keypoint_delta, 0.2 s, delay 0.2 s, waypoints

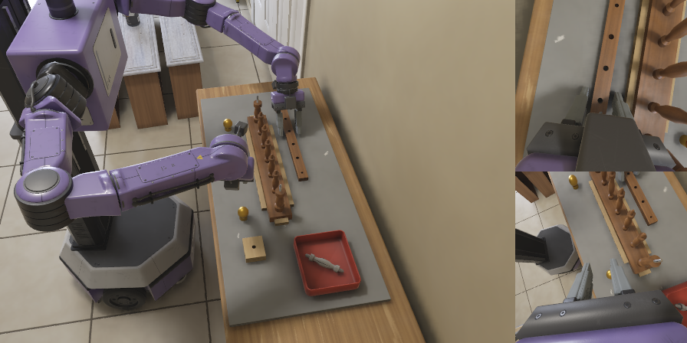R -54 832 715, 3 87 50, 100 0 -6, 34. L 98 958 1014, 8 88 -46, -99 0 -17, 46. Base. Camera 988, 0 75 66, 100 0 0

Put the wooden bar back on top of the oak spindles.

R501500501498499499498499500 L499501500545500508455499493 B500500500
